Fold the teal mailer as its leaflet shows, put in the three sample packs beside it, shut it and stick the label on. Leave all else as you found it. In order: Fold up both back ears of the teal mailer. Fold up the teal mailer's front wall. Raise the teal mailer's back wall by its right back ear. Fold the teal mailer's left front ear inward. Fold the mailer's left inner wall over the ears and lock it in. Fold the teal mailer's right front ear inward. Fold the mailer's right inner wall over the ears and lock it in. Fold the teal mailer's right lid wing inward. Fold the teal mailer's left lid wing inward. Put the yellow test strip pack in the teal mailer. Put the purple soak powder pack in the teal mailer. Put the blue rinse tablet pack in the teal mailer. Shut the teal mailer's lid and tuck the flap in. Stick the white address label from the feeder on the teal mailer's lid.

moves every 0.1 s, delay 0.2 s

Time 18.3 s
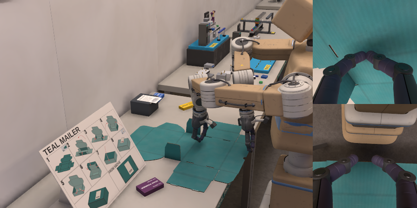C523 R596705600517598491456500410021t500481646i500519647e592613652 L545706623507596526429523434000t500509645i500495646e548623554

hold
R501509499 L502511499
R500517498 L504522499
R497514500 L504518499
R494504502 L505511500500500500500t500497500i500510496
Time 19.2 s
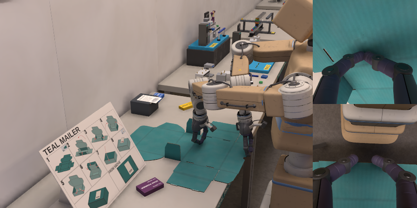C523 R594710600518598491456500410021t500481646i500519647e592617652 L544710623506596526429523433000t500505642i500494645e549626555

R499498502509500517500 Lt500481490
R499496502509501517500 Lt500504504i500501502
R498490502508501516500
R496483503506500516500i500501500e494479475 Lt500503504
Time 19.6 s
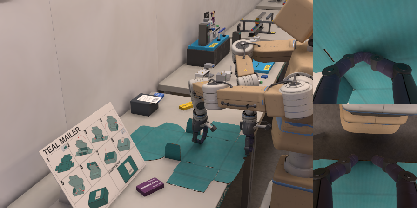C523 R594710600502600499456500410021t500481646i500519646e591616647 L545710623506596526429523433000t500504642i500494645e549626555

R492475506502500514500e497467485 Lt500501503i500503500
R488471509498500512500e502468504
R482470513494500510500e507473525 Lt500497499i500514494
R477474515491500508500 Lt500489494i500527485
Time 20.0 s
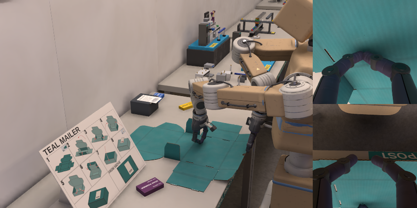C523 R593704600482598505455496411022t500480646i500518646e589608638 L544710623506596526429523433000t500503644i500492647e549625556

R474477517490499506500 Lt500482488i500537475
R472484518490499504500 Lt500482489i500536476
R469492518490499503500e527516557 Li500535477
R467501519489498502500e529524553
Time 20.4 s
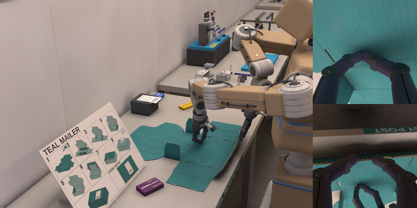C523 R585693605472596494456481412022t500481645i500519646e594599654 L545710624506596526429523433000t500503643i500493646e549626555

R469513518491498501500t500498502
R474519516493498500500 Lt500503504i500503502
R484514509t500497502
Li500503501
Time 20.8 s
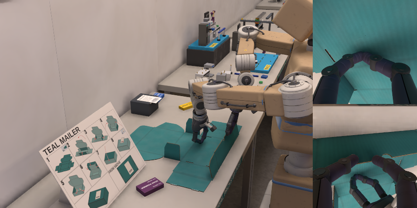C523 R572693612471594480458469415020t500482645i500519646e603606674 L545710624507596526429523433000t500503642i500493645e549626555

Rt500496501 Lt500498499i500512495
R501500500t500496501 Lt500489494i500526486
R500501501 Lt500481489i500537476
R497505503 Lt500481489
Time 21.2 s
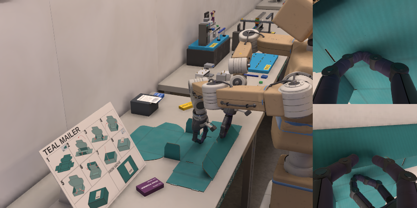C523 R568697614472593477458466416021t500482646i500519646e606610676 L545710624507596527429523433000t500502643i500492646e549626555

R494508506t500495501 Li500536477
R496507505
Rt500493502
Rt500491503
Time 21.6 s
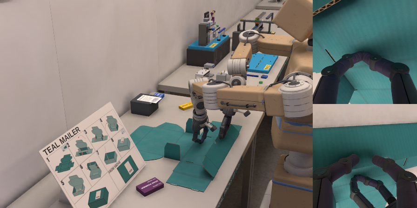C523 R567698615472593476458466416019t500484645i500519646e606612677 L545710624507596527429523433000t500502643i500492646e549626555

Rt500490503
Rt500489504
Rt500488504
Rt500487504
Rt500486504
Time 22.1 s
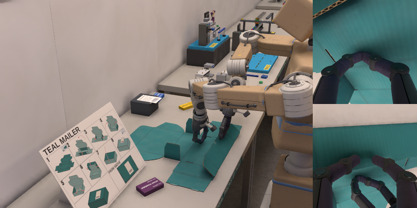C523 R567699615472593476458466416018t500485644i500519646e606612677 L545710624506596527429523433000t500502643i500492646e549626555

R497502502
Rt500485505
Rt500485505
Rt500484505
hold
Rt500484504
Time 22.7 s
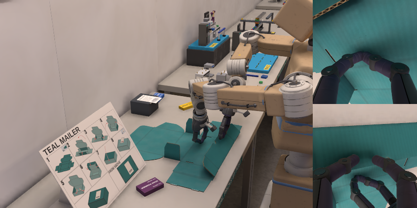C523 R567699615472593476458466416020t500483645i500519646e606612677 L545710624507596527429523433000t500502643i500492646e549626555

Rt500484504
Rt500483504
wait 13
R500500504t500481504i500502500
R507486509
R513470516503500500500t500481503
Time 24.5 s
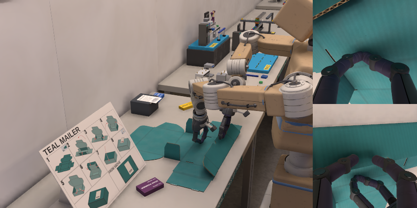C523 R567699615472593476458466416021t500482645i500519646e606612677 L545710624507596527429523433000t500502643i500492646e549626555

R506468527506500498500t500489501
R493474536508500496500t500498500 L504508496
R478484538509500494500t500503499e498478494 L503499494498498499500
R467492534510500494500t500512498e488484485 L503489490498495498500
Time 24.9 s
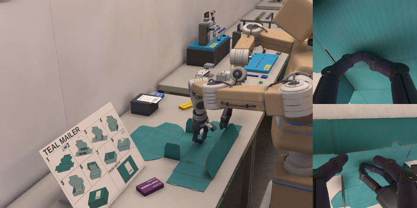C523 R568688624474595482458471414041t500463649i500521646e609604680 L545710624507596527429523433000t500502643i500492646e549626555

R461497531510500495500t500513498e481490477 L502487486499489498500
R460499528510500496500t500510498 L501491481499485497500
R460500527509500496500 L501497480499483496500
R460502528509500496500 L500500481499483495500
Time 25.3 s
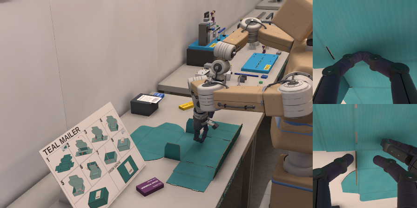C523 R554686639482598494456487411029t500475647i500521646e606597675 L545707620506597525438524425000t500502643i500493646e545625552

R465508524507500497500t500505499i500494499 L500510486499488496500
R472512518505500499500t500501500i500499500 L501519491499493498500e500508496
R485509509t500505499i500493498 L502515496t500484490i500532479e503506501
R496503502502500501500t500499501i500502501 L501509497i500532480
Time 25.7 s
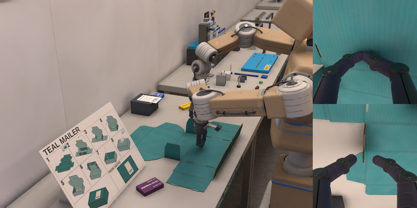C523 R537688650487599504456498410022t500480646i500519646e597599661 L545710614507596526456526414000t500502643i500493646e541629544

Ri500502501 Lt500482489i500535477
hold
Rt500499500
R501499500
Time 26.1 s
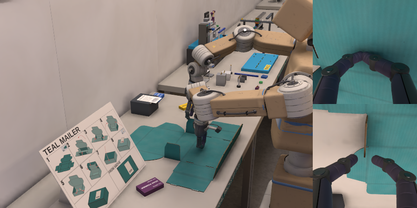C523 R535690651487599507456500410023t500480646i500519647e594602656 L545710614507596526457527414000t500502643i500493646e541629544

R501502500
R501509499
R501514498
R501515498
R501512498
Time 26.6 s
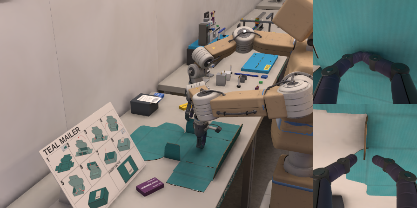C523 R535693651487599507456500410023t500479646i500519647e594603656 L545710614507596526457527414000t500502642i500493646e541629544

hold
hold
hold
Rt500505500i500495500
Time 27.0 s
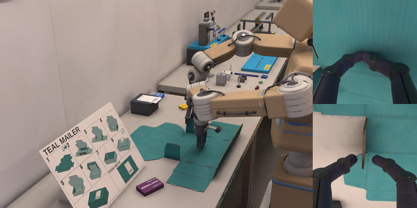C523 R535697651487599507456500410023t500479646i500519647e593607655 L545710614507596526457527414000t500502642i500493646e541629544

hold
Rt500505500i500495500
Rt500505500i500495500
Rt500505500i500495500
Rt500505500i500495500
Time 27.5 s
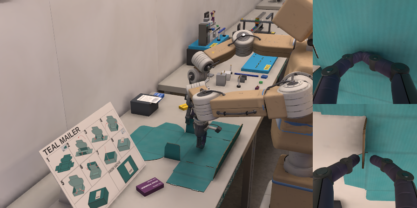C523 R534697651487599507456500410013t500485646i500515647e593607655 L545710614507596526457527414000t500502642i500493646e541629544

Rt500505500i500494500
Rt500505500i500494500
Rt500505500i500494500
Rt500509495i500487493
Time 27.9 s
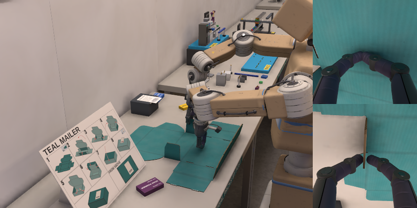C523 R535697651487599507456500410003t500490646i500510647e593606655 L545710614507596526457527414000t500502642i500493646e541629544

Rt500517490i500474484
Rt500524485i500465475
R506496497t500523486i500467477
R515490491t500524486i500466477
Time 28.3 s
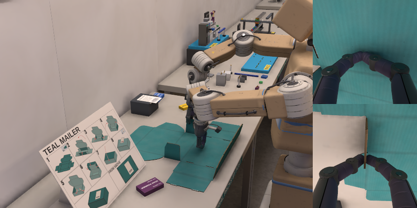C523 R535697651487599507456500410000t500493646i500507646e593607655 L545710614507596526457527414000t500502642i500493646e541629544

R523487487
R528489485
R530493485e509489514
R531497484
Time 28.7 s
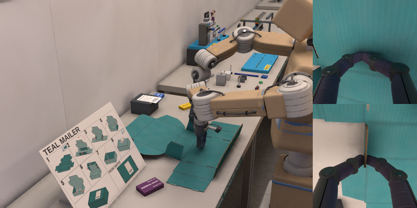C523 R540693648486599507456500410000t500493645i500506646e597602662 L545710614507596526457527414000t500502642i500493646e541629543

R530502484
R529506484
R527510485499501499500
R522513485498505499500
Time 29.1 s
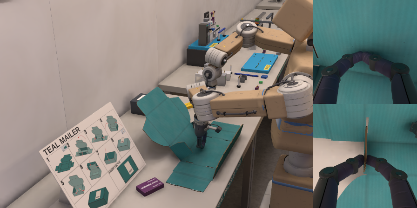C523 R552692642485599507456500410000t500494645i500506646e600600667 L545710614507596526457527414000t500502642i500493646e541630543

R514512487496510499500
R506508489495514500500
R500505490494517501500
R498505490494519501500
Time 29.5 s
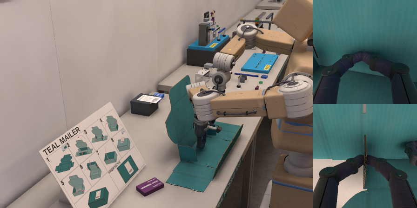C523 R558696638485599506449498414000t500494645i500506646e600603668 L545710614507596526457527414000t500502642i500493646e541630544

R496506491494519501500
R495507493494519501500
R494508494493519502500
R494510495493519502500
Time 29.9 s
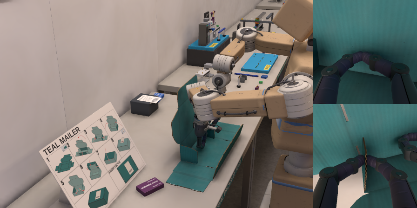C523 R557698634484599502429490430000t500494645i500507646e600606668 L545710614507596526457527414000t500502642i500493646e541630544

R495510498495514501500
R497508500497507500500
R500508501
hold
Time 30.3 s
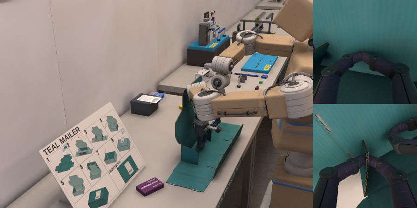C523 R555699631481598498414483451000t500495644i500507646e600610669 L545710614507596527457527414000t500502642i500493646e541630544

hold
L502488487499500500500
L503469476500500500500
L502458468501501498500i500536476e475474467
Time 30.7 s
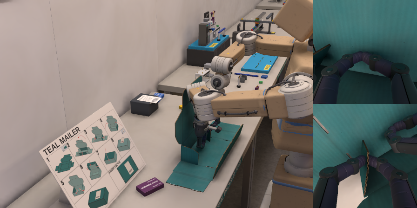C523 R554700631481598497414482452000t500495644i500508646e600610669 L546710613507596526458527413000t500502643i500493646e541630544

L502462461501501496500e475466463
L502469454500502494500e477466456
Re499502498 L502475450499503492500e482477452
L503479449499503491500
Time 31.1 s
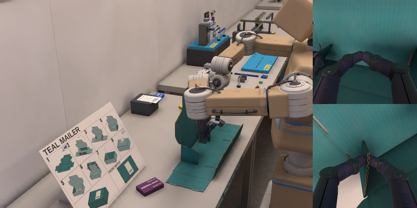C523 R554700631481598497414482452000t500495644i500508646e600610669 L547695598511595528458530414000t500502643i500493646e532621530

L505481448500503491500
L512487449501503492500t500487493i500528483
L519494450502503492500t500494497i500519490
L522503452504502493500t500500499i500510496
